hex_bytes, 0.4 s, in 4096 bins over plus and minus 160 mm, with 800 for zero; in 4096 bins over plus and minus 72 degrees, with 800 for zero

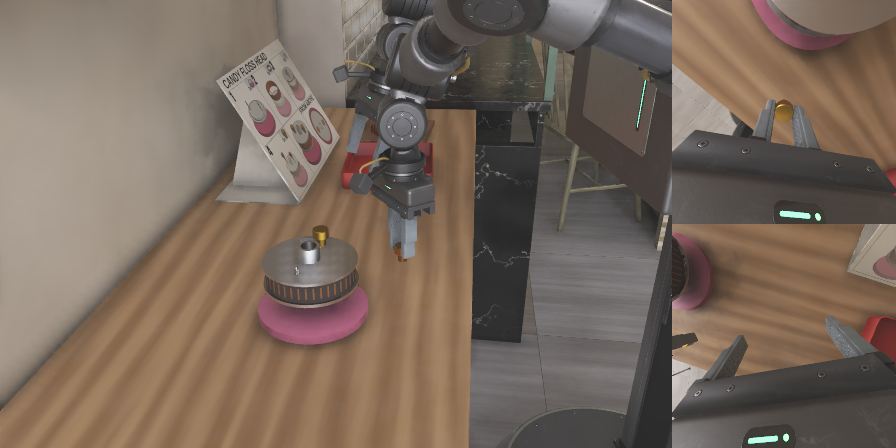R 32 415 1091, -32 94 -11, -32 0 95, 110. L 83 487 876, 0 100 0, -44 0 90, 24. Base. Camera 562, -2 45 89, 100 5 0

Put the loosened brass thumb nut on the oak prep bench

8008008008008008000007B88519F07FE801A9EFFF800800800
